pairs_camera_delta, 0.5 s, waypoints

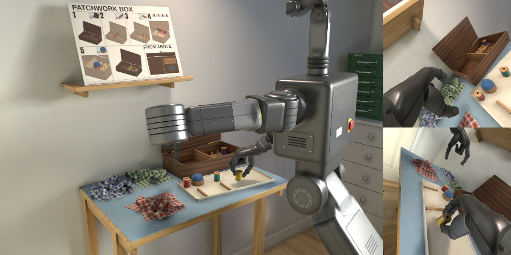R 196 187 1397, -24 93 27, -97 -25 1, 20, tips 15 28 124, 24 65 125, 6 62 125, -10 41 57, -22 41 52. L -67 98 1312, -5 82 57, 18 56 -81, 73, tips 15 -2 125, 24 -90 126, 6 -91 125, -10 -40 66, -21 -39 60. Base. Camera 604, -2 -97 -26

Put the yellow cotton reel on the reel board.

R: position x=-8 y=-51 z=+4 rotation rx=+0.2 ry=+4.3 rz=+1.1 grip=-15 thumb thumb_x=+0 thumb_y=+9 thumb_z=-2 index index_x=-1 index_y=-4 index_z=-1 middle middle_x=+0 middle_y=-5 middle_z=-2 ring ring_x=+0 ring_y=+2 ring_z=-2 little little_x=+0 little_y=+1 little_z=-1 | L: position x=+0 y=+0 z=+0 grip=+1 thumb thumb_x=+0 thumb_y=+0 thumb_z=+0 index index_x=+0 index_y=+0 index_z=+0 middle middle_x=+0 middle_y=+0 middle_z=+0 ring ring_x=+0 ring_y=+0 ring_z=+0 little little_x=+0 little_y=+0 little_z=+0
